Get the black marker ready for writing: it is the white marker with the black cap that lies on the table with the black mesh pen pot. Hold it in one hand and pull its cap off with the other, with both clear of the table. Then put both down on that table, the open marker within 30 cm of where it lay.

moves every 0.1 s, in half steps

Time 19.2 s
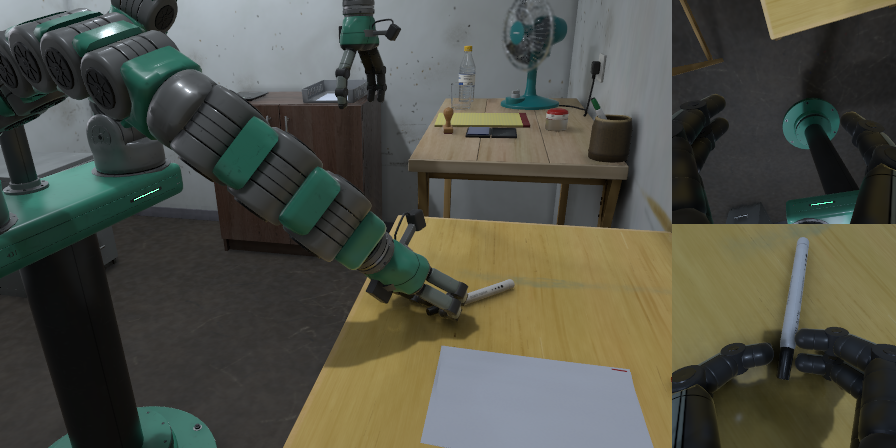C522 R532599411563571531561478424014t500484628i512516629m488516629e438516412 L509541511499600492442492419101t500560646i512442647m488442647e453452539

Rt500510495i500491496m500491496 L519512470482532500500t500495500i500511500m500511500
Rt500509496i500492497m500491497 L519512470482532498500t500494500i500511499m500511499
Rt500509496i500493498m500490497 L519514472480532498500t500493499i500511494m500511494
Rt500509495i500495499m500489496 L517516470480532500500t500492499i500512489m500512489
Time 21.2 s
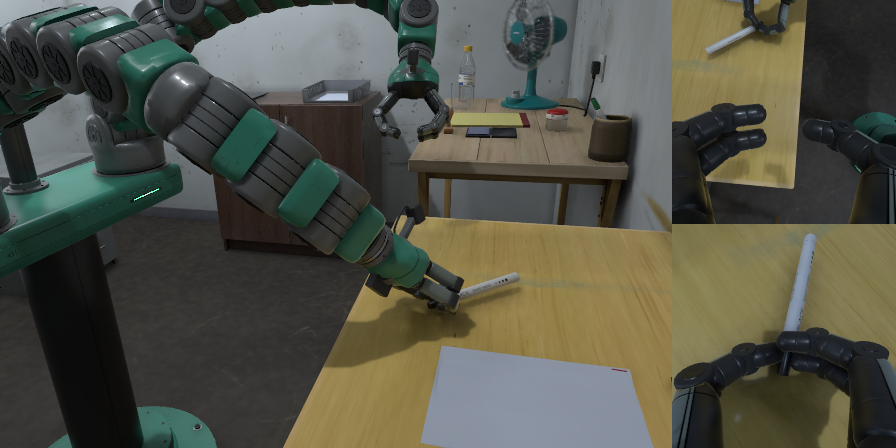C522 R532596411564571531562478425000t500491630i512503627m488512631e438514411 L529554478485576436403502524028t500523629i512478630m488478630e480486541

R500484500496494498500 L519514470478522478500
R500482502494494495500 L517514470478522478500
R500482502494492495500 L517516470480522478500
R500480502494490495500 L517516470480520478500
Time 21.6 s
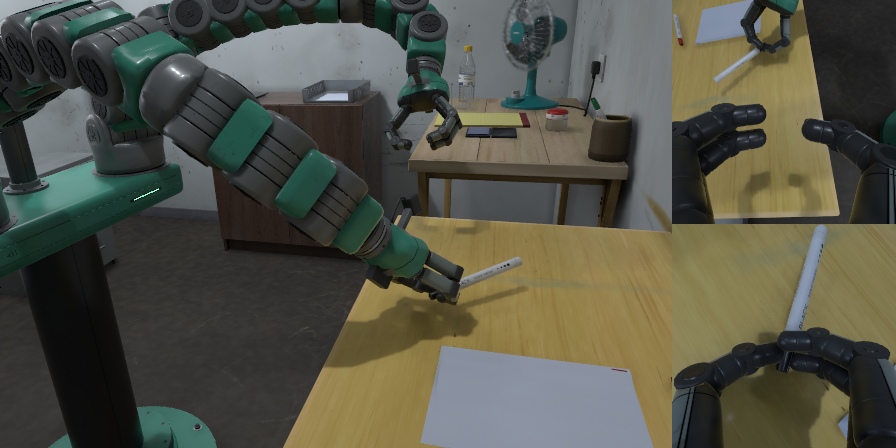C522 R531593411564570532564473428000t500491629i512503628m488512631e437512411 L532557471485568428410522539028t500523629i512478630m488478630e484495538

R500480500492490495500 L520512468479520476500
R500480500492492495500 L520514468481520476500
R500480502492492495500 L518516468483518474500
R500480504493490493500 L520512468481516472500
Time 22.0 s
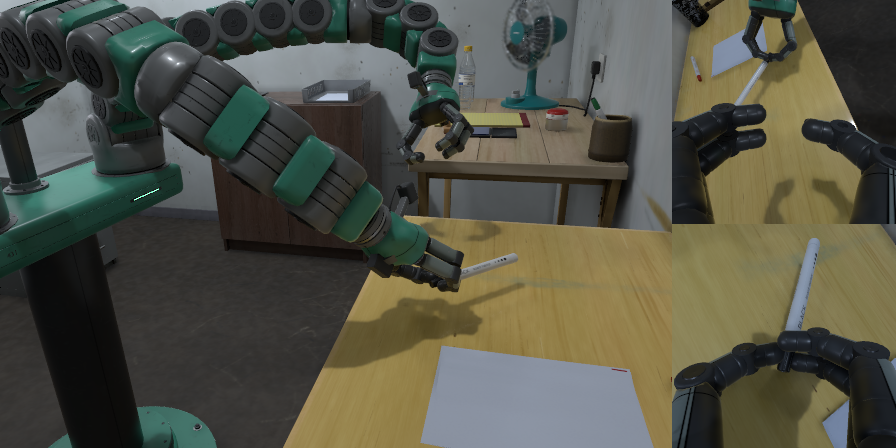C522 R531588411564569532568467434000t500491629i512503628m488511631e436509411 L536560464485560421423543547028t500523629i512478630m488478630e487505535

R497480506493490493500 L519514470481514470500
R497480506494490495500 L517516470483514470500
R495478508494490495500 L516514467483514470500
R495480510492492495500 L518514468481514470500
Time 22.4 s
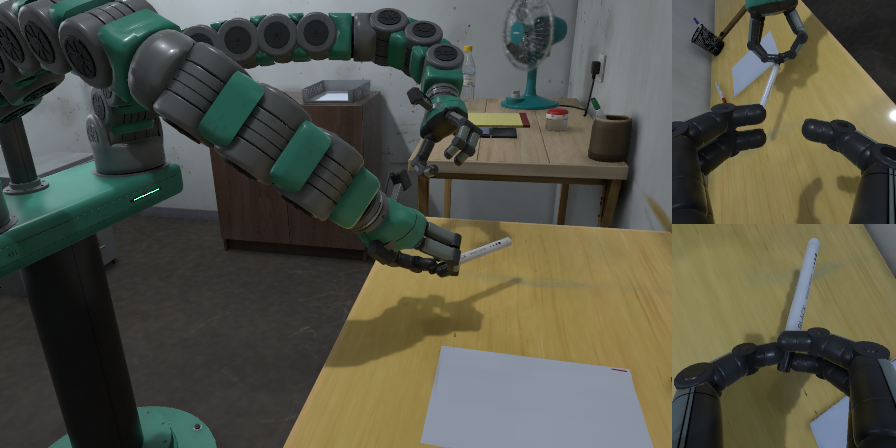C522 R531584413565568533571461441000t500491629i512503628m488511631e434506411 L540562457488552416440564548028t500523629i512478630m488478630e488514531

R495478511492492495500 L520516468481514470500
R495478511494490495500 L518516468483514470500
R495478511494490495500 L514516465483514470500
R497482510494492497500 L510522463483512470500
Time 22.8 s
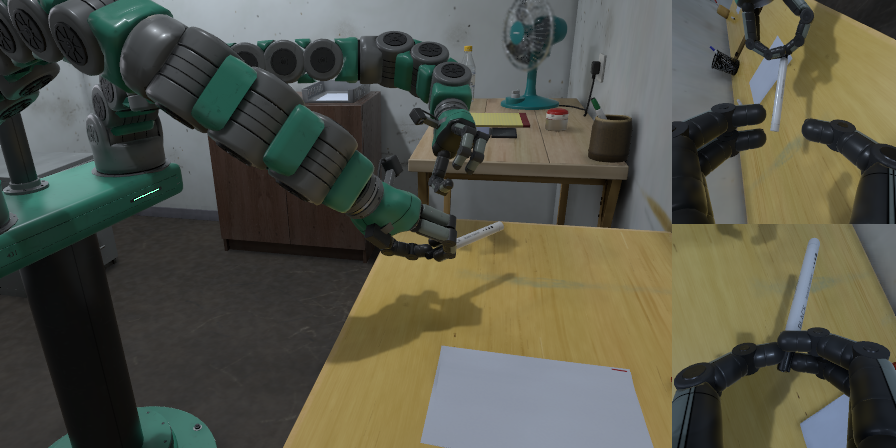C522 R530580415566568534573456447000t500491629i512503628m488511631e432502412 L544565451489545411458579545028t500523629i512478630m488478630e491526528

R497488508 L506524460483510468500
R498494504498496498500 L503530456485510468500
L499528458487508470500
R500498500500500500500 L498524462489506475500
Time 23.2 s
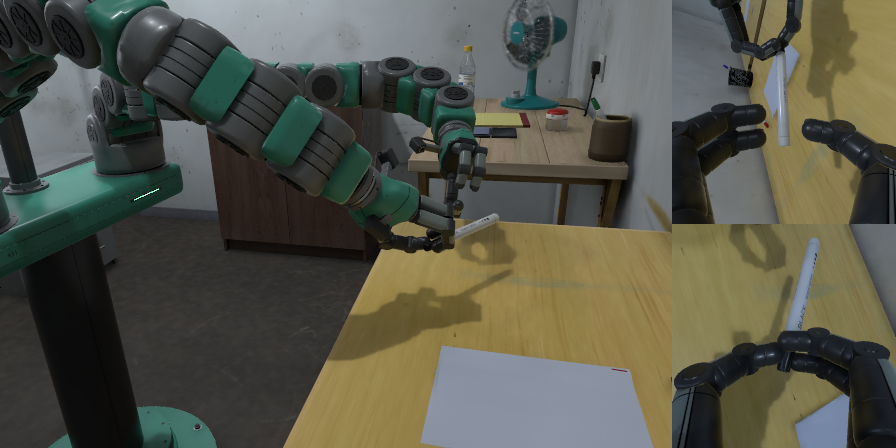C522 R529577416566567534574454451000t500491629i512503628m488511631e431501412 L545570442490538408481590539028t500523629i512478630m488478630e491537523

L497522472492504481500
R500500500 L498516484493502487500
hold
L498500498
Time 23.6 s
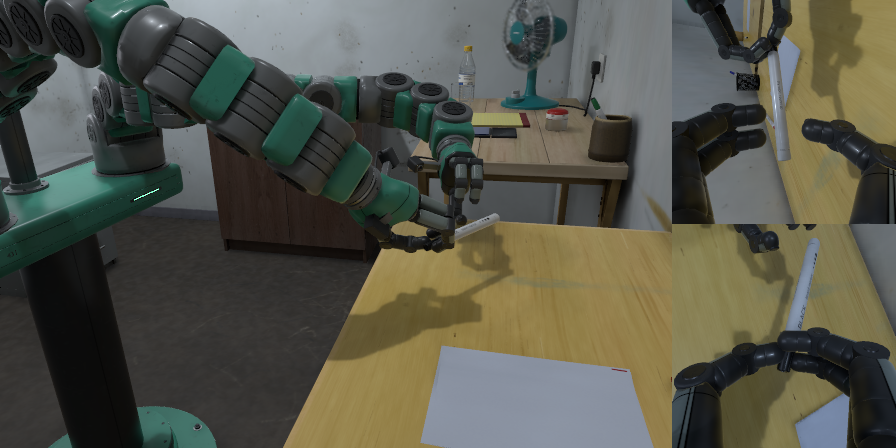C522 R529577416566567534573454450000t500491629i512503628m488511631e431500412 L544574437492533406494594534028t500523629i512478630m488478630e490542520

hold
hold
L502502496500502498500
L503502490498504496500
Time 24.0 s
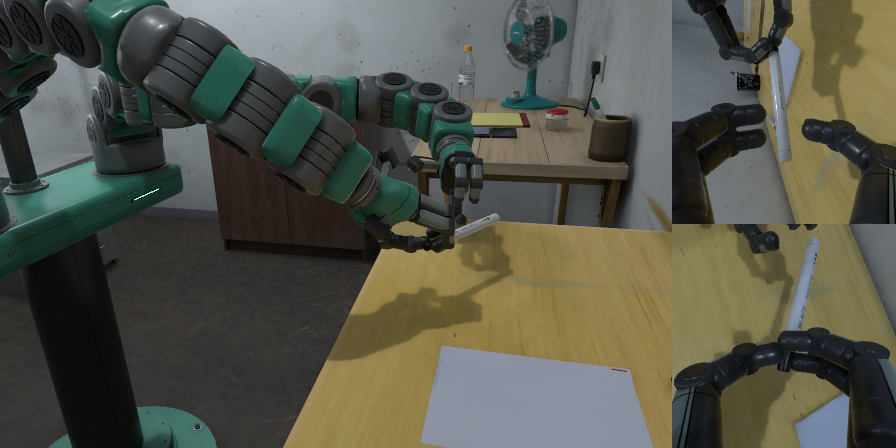C522 R529577416565567534573454450000t500491629i512503628m488511631e431500412 L544574437492533406494594534028t500523629i512478630m488478630e490542520

L504504482497508494500
L503508476495510493500
L503510474495510493500e528532499
L503510472495508493500e526520499
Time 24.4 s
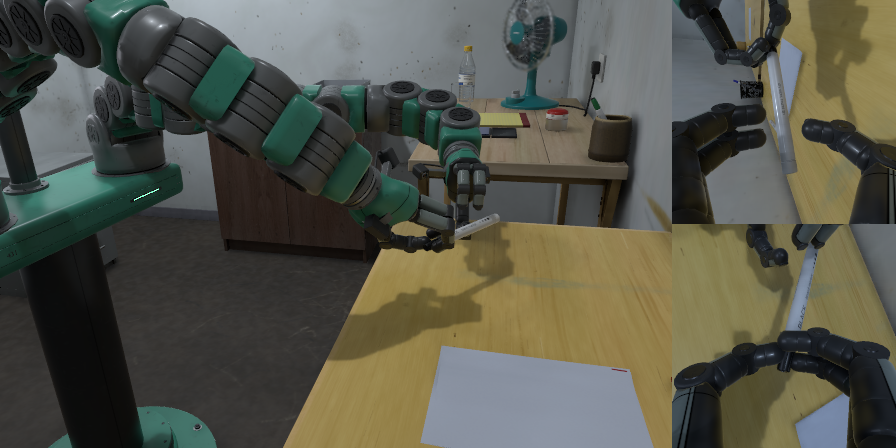C522 R529577416566567534573454450000t500491629i512503628m488511631e431500412 L545576432487531406501595531028t500523629i512478630m488478630e495548519

L503506476496506496500e518514498
L502506482498502498500t500497500i500502500m500502500e510512497
L501504488t500495500i500505500m500505500e504502496
R500500500 L503502494t500495500e504492498
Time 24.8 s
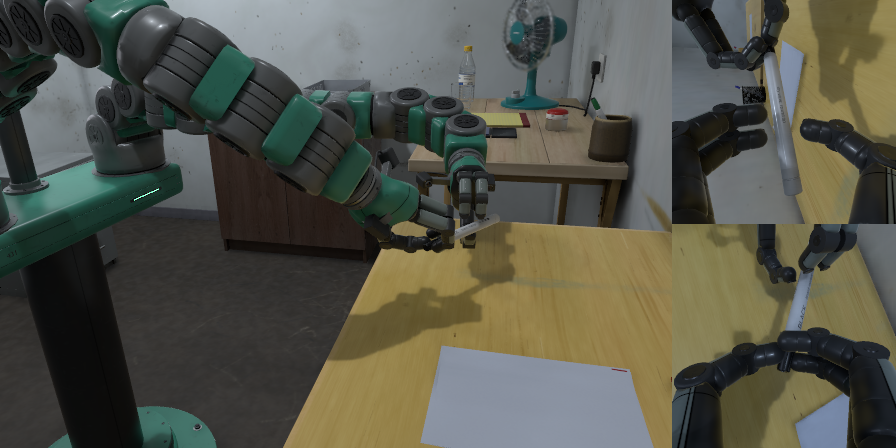C522 R529577416565567534573454450000t500491629i512503628m488511631e431500412 L545577428485530406504595530024t500521629i512480630m488480630e498550519

Li500505500m500505500e502492500
L500500498t500498500i500505500m500505500
Lt500498500i500505500m500505500
Lt500497500i500505500m500505500
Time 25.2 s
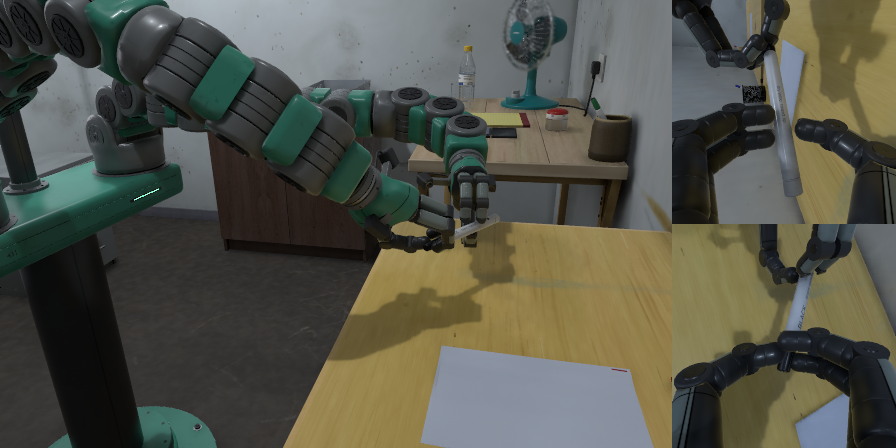C522 R529577416565567534573454450000t500491629i512503628m488511631e431500412 L545577428486530406504595530014t500517629i512486630m488486630e498549519

Lt500496500i500505500m500505500
Lt500496500i500505500m500505500
Lt500501500i500502500m500499500
Lt500496497i500503498m500503498
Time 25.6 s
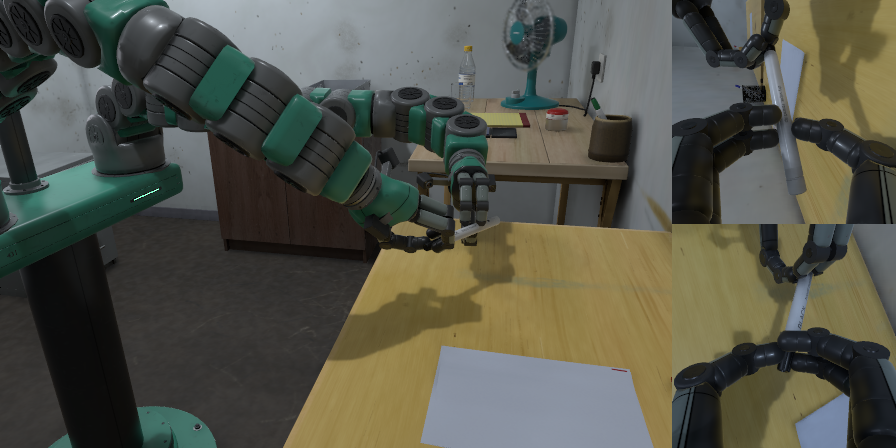C522 R529577416565567534573454450000t500491629i512503628m488511631e431500412 L545577428486530406504595530008t500515630i512490631m488489631e498549519

Lt500490493i500506496m500508495
Lt500486491i500509494m500512493
Lt500490493i500506496m500511494
Lt500492496i500502500m500510495
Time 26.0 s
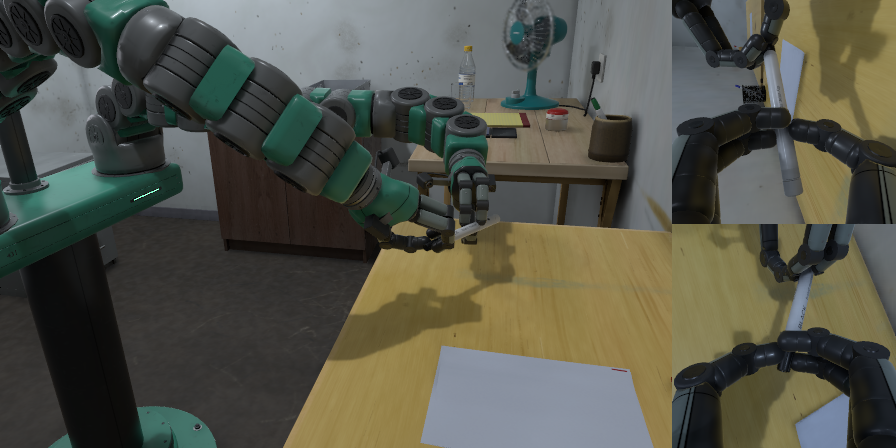C522 R529577416565567534573454450000t500491629i512503628m488511631e431500412 L545577428486530406504595530003t500512628i512497626m488488631e498549519

Lt500496498i500498503m500509496
hold
R498500500
R496500498
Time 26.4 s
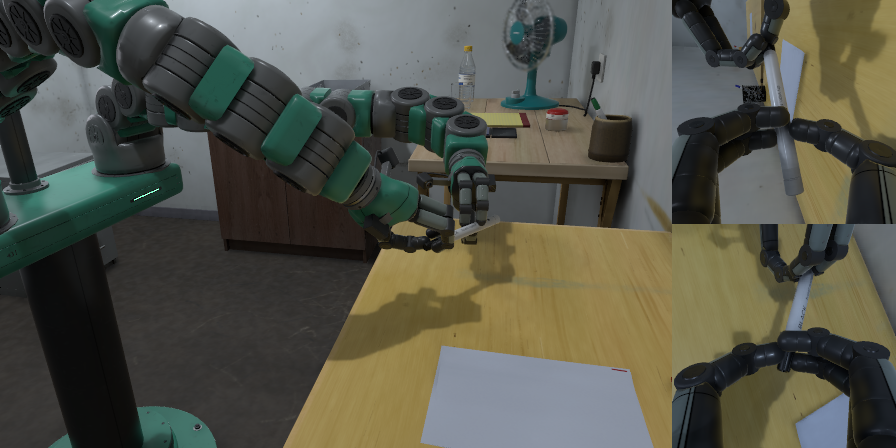C522 R529577416565567534573454450000t500491629i512503628m488511631e431500412 L545577428486530406504595530003t500513629i512496628m488488631e498549519

Lt500494497i500501500m500510496
R494500495t500505497m500490494
R492500495 Lt500492496i500502499m500511495
R493500493t500506497i500499500m500489493 Lt500491495i500503498m500512493
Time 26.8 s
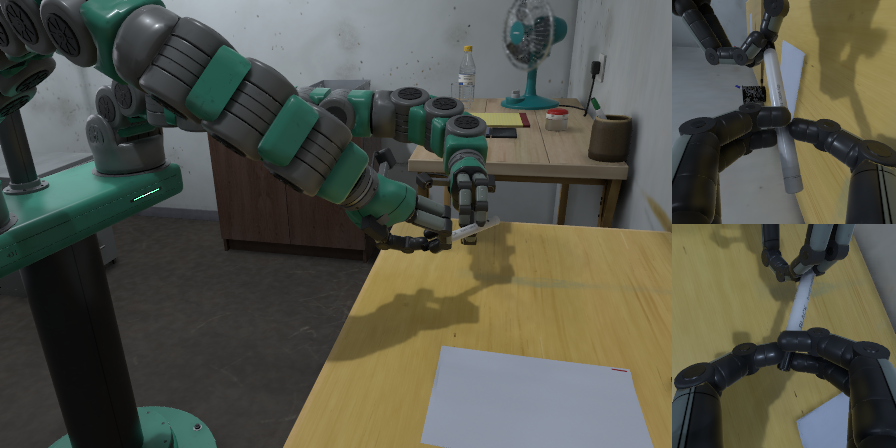C522 R528577416565567534573454450000t500492629i512503628m488511631e431500412 L545577427485530406504595530002t500512630i512497628m488489632e498549519

R493500491t500507495i500498499m500487492 Lt500490494i500503498m500513492
R489502489t500509494i500497498m500486491 Lt500489493i500503498m500515491
R483502486t500510494i500496498m500485491 Lt500488492i500503498m500516490
R478500482t500509495i500498499m500486492 Lt500489492i500502499
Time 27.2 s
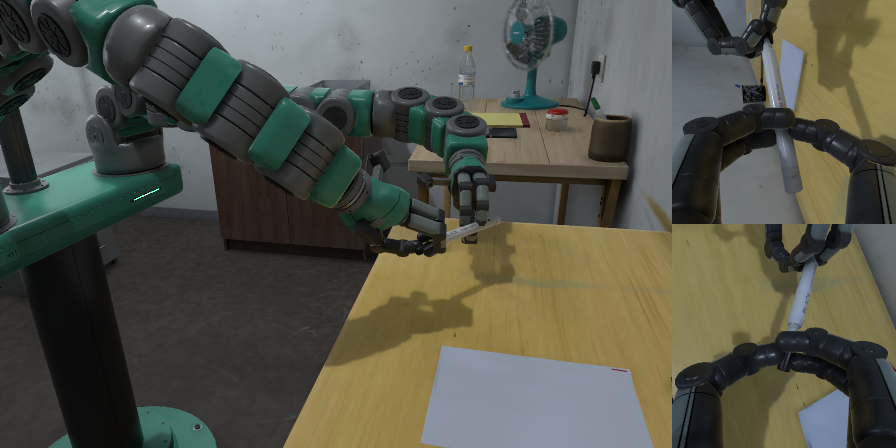C522 R526578413566567534573454450000t500492629i512502627m488511631e429500410 L545577428486530406504595530000t500511630i512500626m488488632e498549519

R476500479t500505498i500501501m500489494 Lt500493495i500499501m500513492
R476500481t500504498i500502501m500490494 Lt500495497i500496502m500511494
R478500483
R483500488 Lt500495497
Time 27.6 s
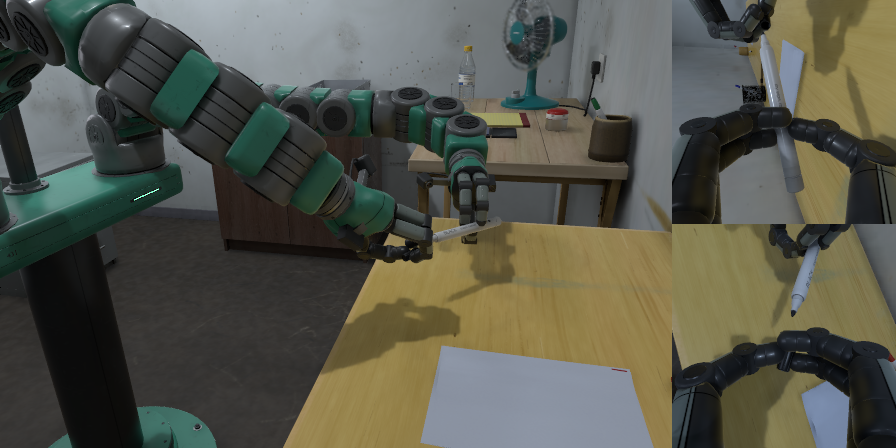C522 R521578409566567534573454450000t500492629i512503628m488511631e425499407 L545577428486530406504595530002t500512630i512497627m488489632e498549519

R489500491 Li500499501
Rt500506496i500499500m500489494
Rt500508495i500498499m500488493
Rt500508494m500487492
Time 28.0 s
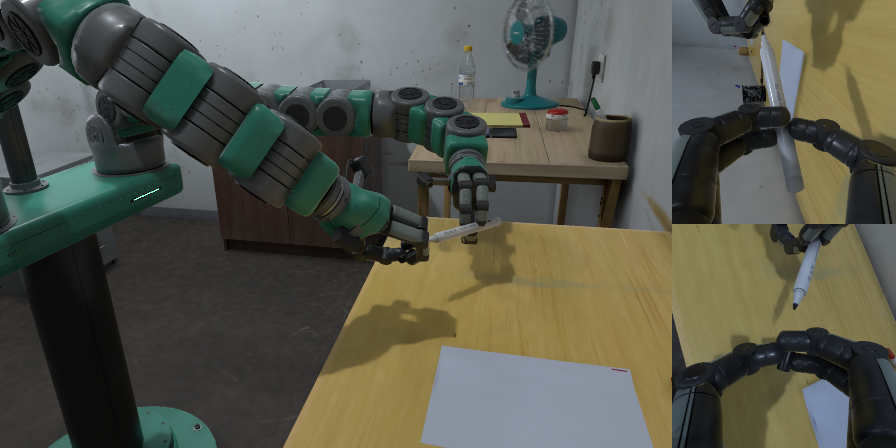C522 R520578409566567534573454450000t500492629i512502628m488511631e424499405 L545577428486530406504595530002t500512630i512497628m488489632e498549519

Rt500505497i500501500m500490494
hold
R500502500 L500500500502498502500
R498506498502502502500 L498502500503496506500
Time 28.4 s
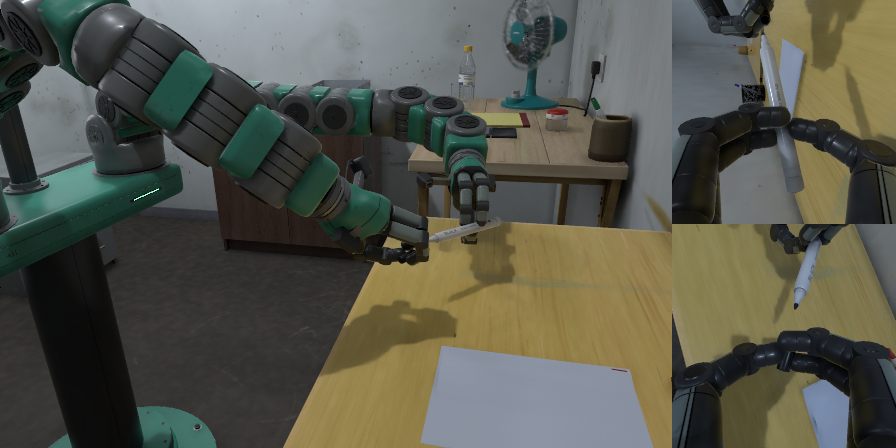C522 R520578409565567534573454450000t500492629i512503628m488511631e424499405 L545577428486530406502595530002t500512630i512497628m488489632e498548519

R496512496504502504500 L496504498507492513500
R496516496506504505500 L494508497510488519500
R496522496508504505500 L492510497513484526500
R495526493507504507500 L492506497517480528500i500501500m500511493
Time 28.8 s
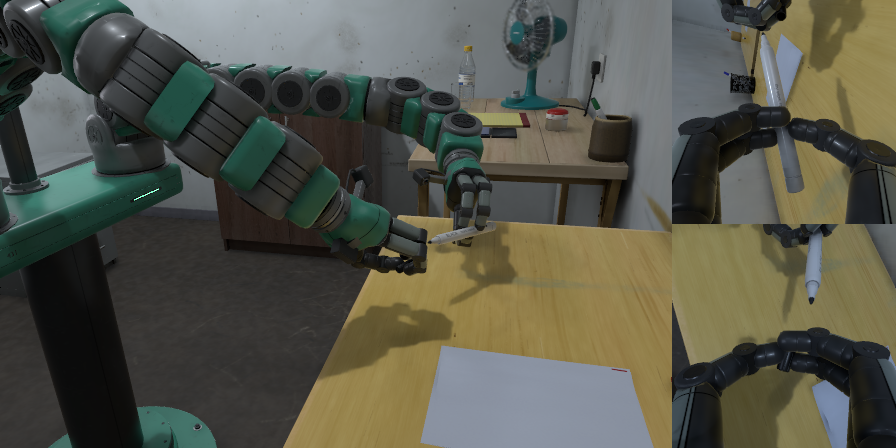C522 R519581408564568536574458447000t500492629i512503628m488511631e425501405 L544578427490534407488593535002t500512630i512497628m488489632e495540517

R495528491507506507500 L492512495519480528500t500493496i500502499m500513492
R495526491507506507500 L492506495517482528500t500495497i500501499m500512492
R497524494507506507500 L492512497517480528500m500511493
R497522494507504507500 L492508497517480528500t500495498i500499501
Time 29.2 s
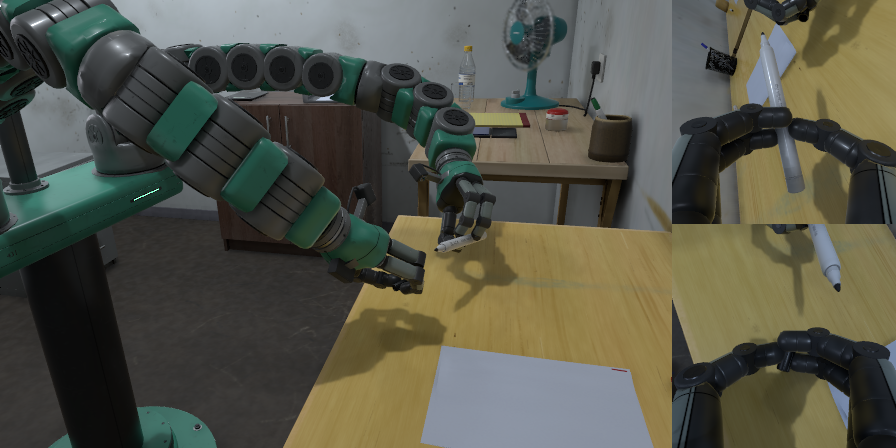C522 R518587406562570537573466441000t500492629i512503628m488511631e426505403 L542581426495544411460581543002t500512630i512498627m488489632e493529515

R498520498508504505500 L494508497519480528500i500499501
R498520498508504505500 L494510495519482528500
R498520500508504505500 L490510495517482530500
R500522500506504505500 L494510497517480530500
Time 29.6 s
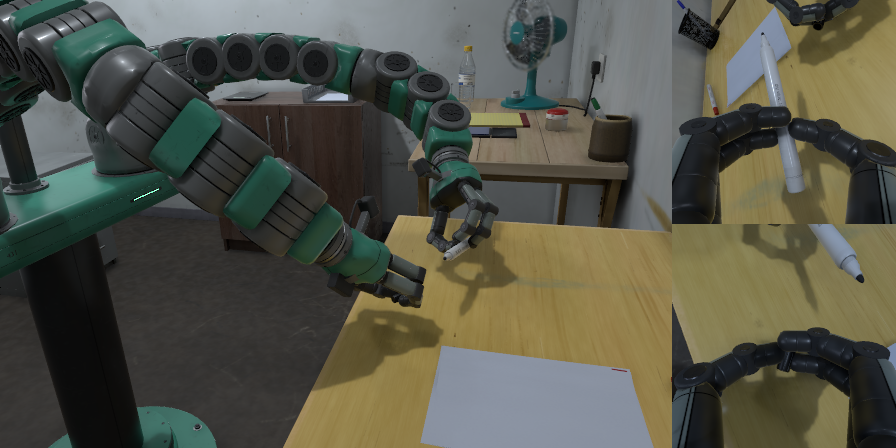C522 R517591406560570539573472438000t500492629i512503628m488511631e427508402 L541583426496554416438565545002t500512630i512497628m488489632e491524512

R500522500506504505500 L492508495517480528500
R500522500506504505500 L494508495515480528500
R498518498504504504500 L494510495515480528500
R500514500504502504500 L494514495517480528500
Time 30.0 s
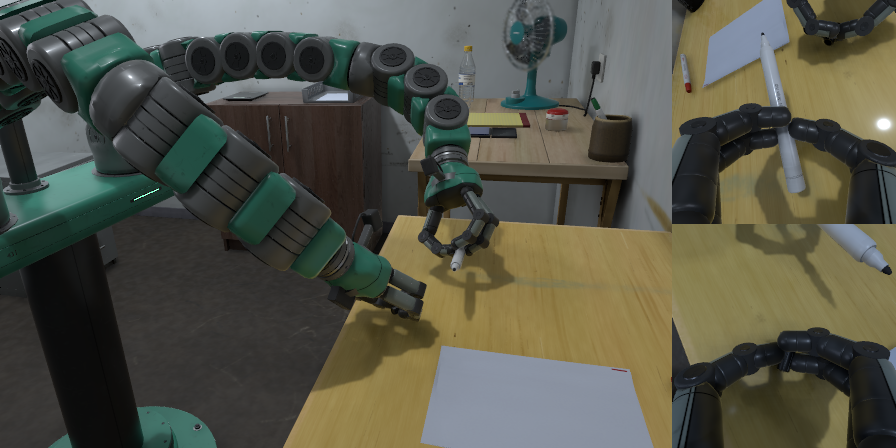C522 R517596406559570540572477435000t500492629i512503628m488511631e429512402 L540586425496563423421545541002t500512630i512497628m488489632e491522509

R500510500 L492524495515482528500
R500508500 L492534497513484526500
R500504500 L492540495512486521500
R500504500 L496540496508488515500
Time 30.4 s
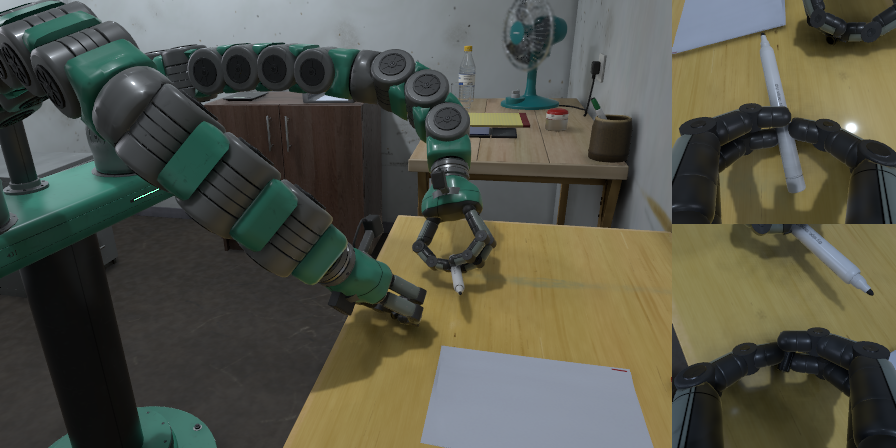C522 R517597406558571540572478435000t500492629i512503628m488511631e430513402 L539592424493569428411528535002t500512630i512497628m488489632e491526506

R500504500 L498534498505492511500
R500504500 L498526500503496506500
L500516500
R500502500 L500508500
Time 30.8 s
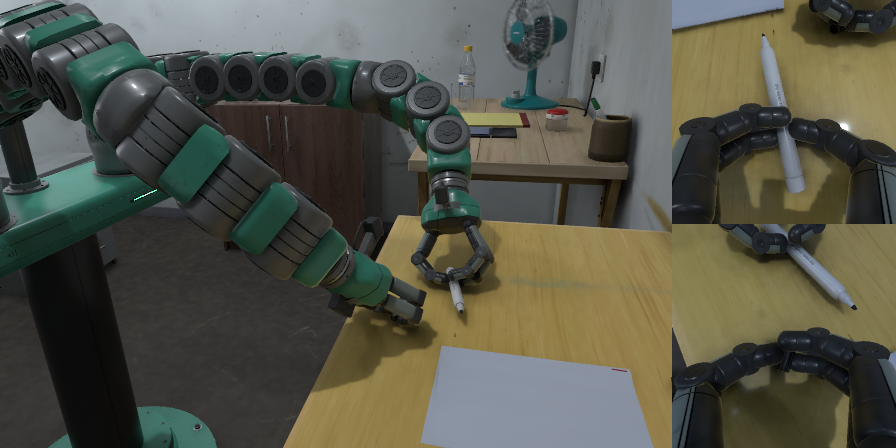C522 R517598406558571540572478435000t500492629i512503628m488511631e430514402 L538598424492571430408522533002t500512630i512497628m488489632e491531504

L500504500
hold
hold
hold
Rt500502498m500495497 Lt500498499m500506497
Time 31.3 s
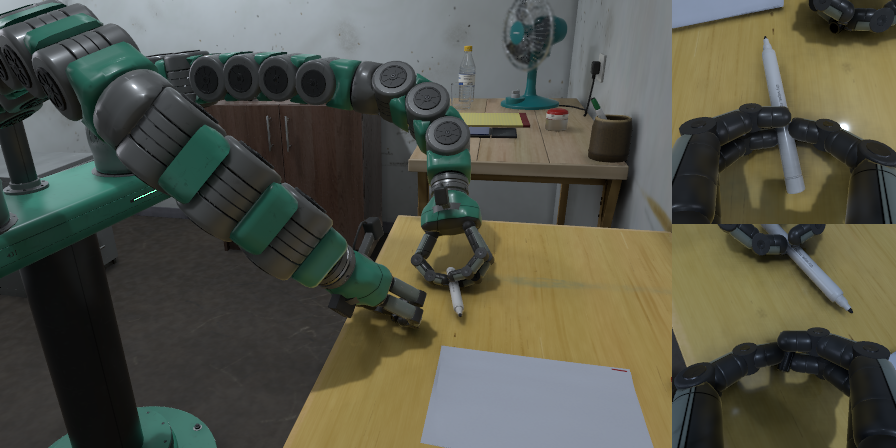C522 R517598406558571540572478435000t500492629i512503628m488511631e430514402 L538598424492571430408522533002t500512630i512497628m488489632e491531504

Rt500500501m500499500 Lt500500499m500501500
Rt500499500i500501500m500501500 Lt500501500i500499500m500499500
Rt500499500i500502500m500501500 Lt500501500i500498500m500498500
Rt500498499i500503500m500502500 Lt500502500i500497500m500497500
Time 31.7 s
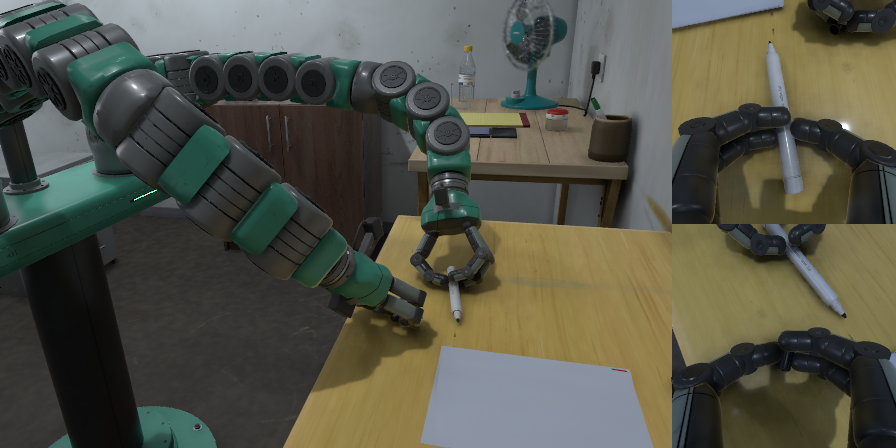C522 R517598406558571540572478435002t500490630i512504628m488513631e430514402 L538598424492571430408522533005t500514630i512496628m488488632e491531504

Rt500497499i500504500m500503499 Lt500503500i500496500m500497500
Rt500491500i500511501m500509499 Lt500507499i500488501m500492499
Ri500511502m500507499 Lt500505499i500488502m500495499
Ri500509502m500503500 Lt500502500
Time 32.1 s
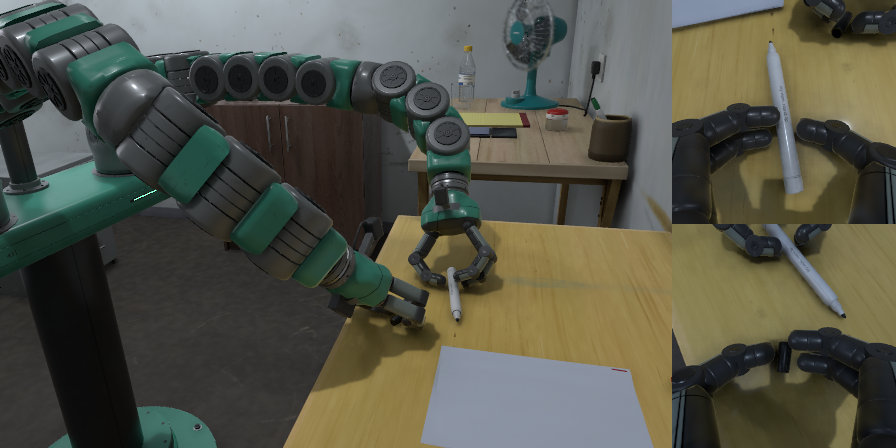C522 R517598406558571540572478435017t500482629i512513629m488520630e430514402 L538598424492571430408522533019t500520629i512487629m488482631e491531504

Ri500505502m500499500
Li500498501
hold
R500498500t500496500i500505500m500504500 L500498500t500504500i500494501m500496500
R500496500t500490500i500511500m500510500 L500494500t500510500i500489500m500491499
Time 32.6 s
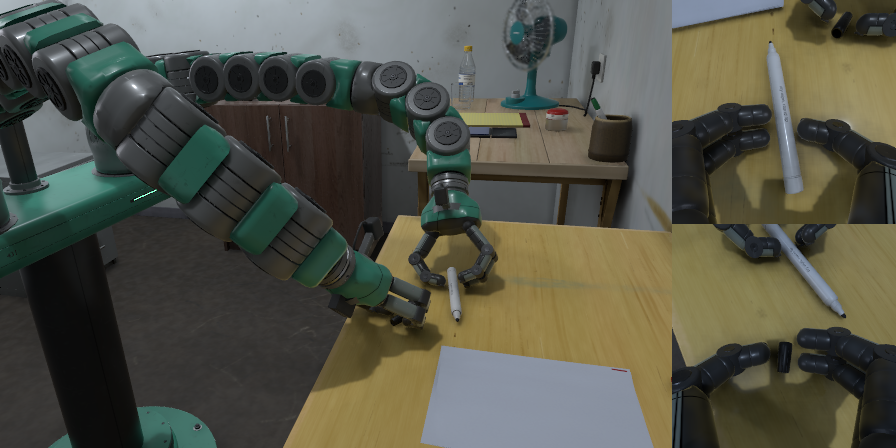C522 R517598406558571540572478435022t500480629i512518630m488519630e430514402 L538598424492571430408522533021t500520630i512482630m488481631e491531504

R498488500t500486503i500515504m500515504 L500488502t500514502i500485503m500486502
R494480499t500485508i500516508m500515508 L497482506t500515507i500487506m500487506
R488472499 L495472511i500491506m500491506
R480464500i500505504m500505504 L490462517t500505504i500494505m500494505
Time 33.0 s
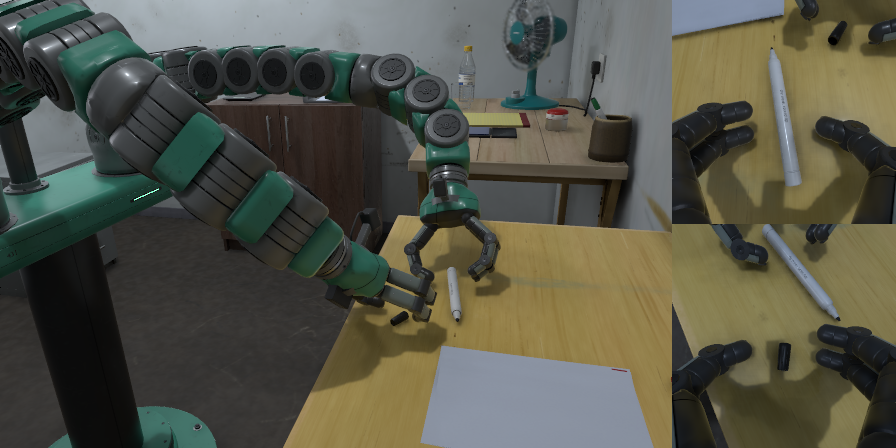C522 R516594406558570540572478435057t500463636i512537637m488536637e428510402 L538594425492570429408522532055t500537636i512465636m488465636e491527505

R468456499 L485452527
R458448499 L480446538
R448440498 L473444547
R440442499 L470436551
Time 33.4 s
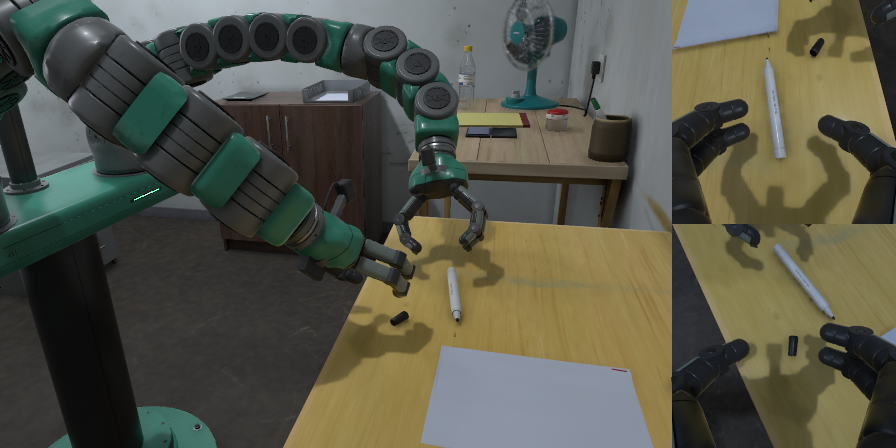C522 R508584406559570540572477434060t500461638i512538639m488538639e419499399 L534584433493570429408523532059t500538637i512462639m488462638e487511511

R442440498 L473440549t500501500
R448450498 L477448546
R460456498 L484456536
R472474497 L487474525
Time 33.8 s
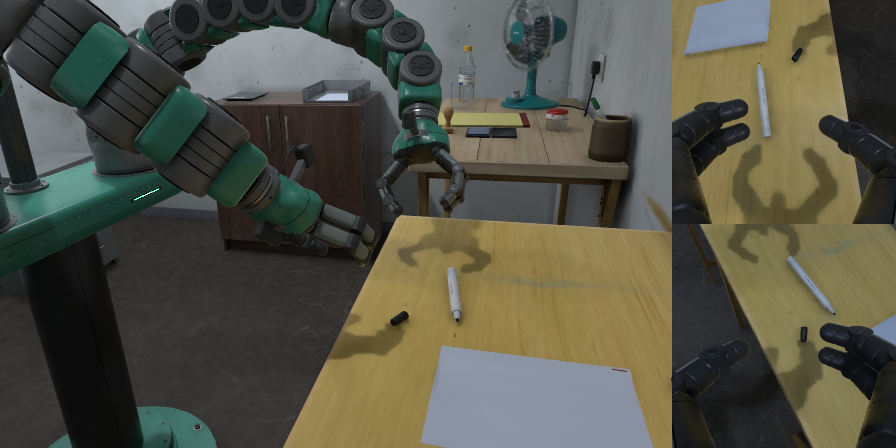C522 R498573405559570540572477434060t500461637i512538639m488538639e407488396 L529573441493570429408523532060t500539637i512462639m488462638e483497520

R484486500 L493484513
hold
hold
hold
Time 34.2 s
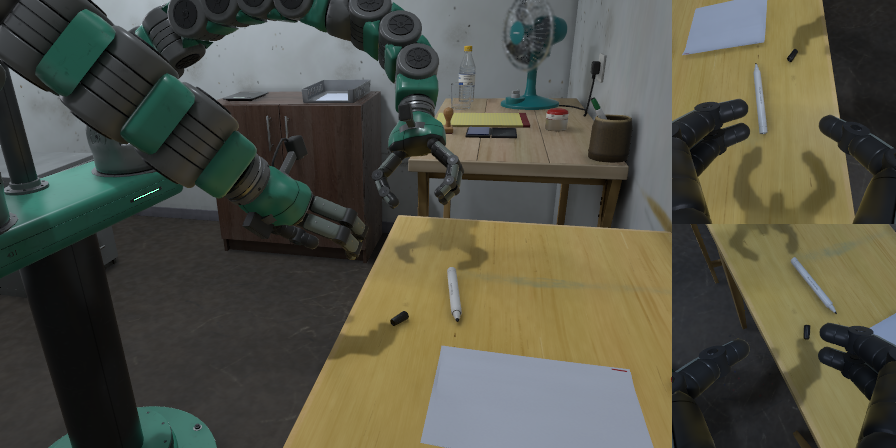C522 R495571405558571540572478435060t500461637i512538639m488538639e405486396 L527570444492570429408522532060t500539637i512462639m488462638e482495521

hold
hold
hold
hold
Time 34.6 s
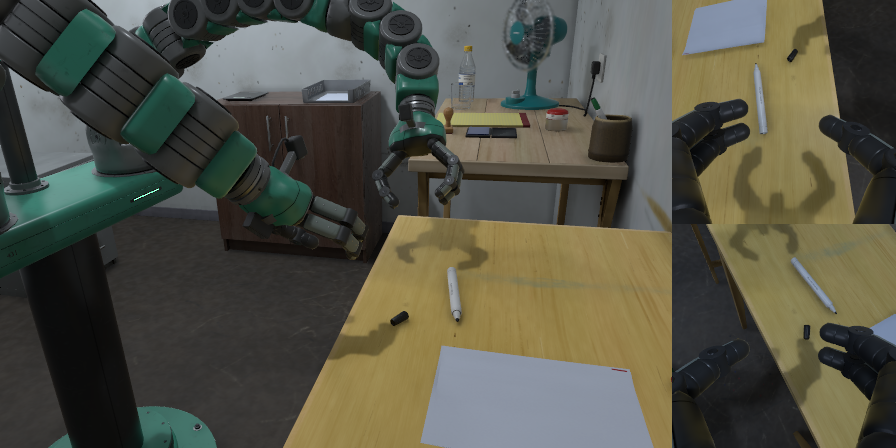C522 R495571405558571540572478435060t500461637i512538639m488538639e405486396 L527570444492571430408522533060t500539637i512462639m488462638e482495521

hold
hold
hold
hold
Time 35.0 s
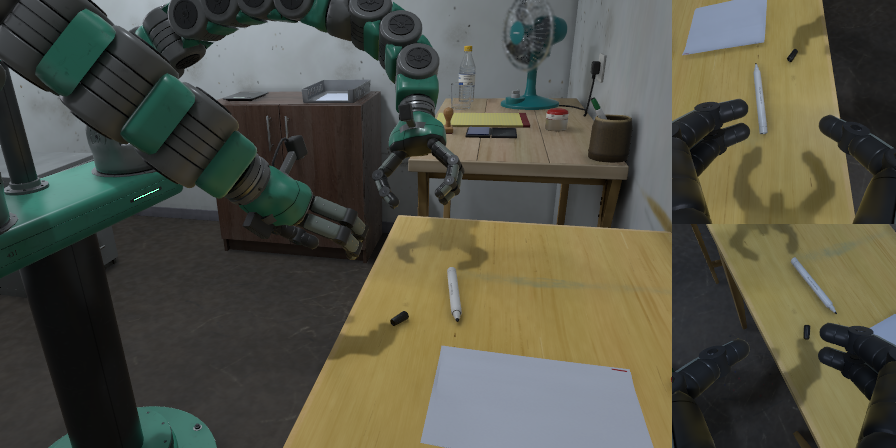C522 R495571405558571540572478435060t500461637i512538639m488538639e405486396 L527570444492571430408522533060t500539637i512462639m488462638e482495521

done
